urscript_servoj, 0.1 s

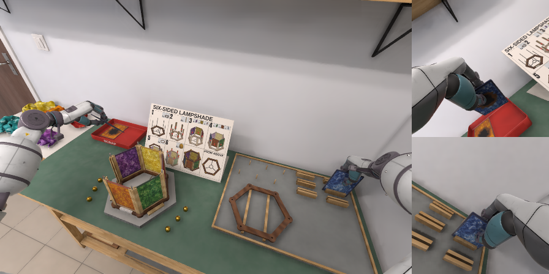R joints 74 64 -100 41 129 -23 -31, 697 -848 107, 7 -5 -100, 97 -22 8, 0, tips 22 46 153, 34 65 154, 9 65 154. L joints 25 13 8 91 -123 47 132, 801 275 209, 59 -24 -77, -68 37 -64, 0, tips 21 -48 153, 33 -67 154, 9 -66 155. Torso joints 567. Base. Camera 105 -287 723, 78 7 -62, 12 -99 5
servoj([1.2838, 1.1123, -1.7428, 0.7101, 2.2463, -0.3931, -0.5390]) # right
rq_move(255) # right
set_thumb([0.022, 0.046, 0.153]) # right
set_index([0.034, 0.065, 0.154]) # right
set_middle([0.009, 0.065, 0.154]) # right
servoj([0.4332, 0.2272, 0.1391, 1.5890, -2.1421, 0.8200, 2.3018]) # left
rq_move(255) # left
set_thumb([0.021, -0.048, 0.153]) # left
set_index([0.033, -0.067, 0.154]) # left
set_middle([0.009, -0.066, 0.155]) # left
set_torso([0.567])
set_base([0.000, 0.000, 0.0000])

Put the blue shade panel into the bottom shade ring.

servoj([1.2816, 1.1118, -1.7416, 0.7089, 2.2482, -0.3945, -0.5400]) # right
set_thumb([0.024, 0.062, 0.147]) # right
set_index([0.032, 0.058, 0.151]) # right
set_middle([0.008, 0.056, 0.150]) # right
servoj([0.4628, 0.2165, 0.0665, 1.4392, -2.0745, 0.5847, 2.2291]) # left
set_thumb([0.022, -0.064, 0.147]) # left
set_index([0.033, -0.061, 0.152]) # left
set_middle([0.008, -0.058, 0.150]) # left
